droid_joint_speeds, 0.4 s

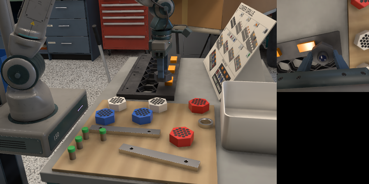R joints -15 20 9 109 -5 52 31, 487 177 913, 1 -1 -100, -8 -100 0, 53. Torso joints 426. Camera 624 -800 1276, -21 89 -41, 98 21 -5

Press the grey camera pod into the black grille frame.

[-0.41, 0.10, 0.12, -0.14, -0.07, 0.06, 0.41, 0.61, 0.000]
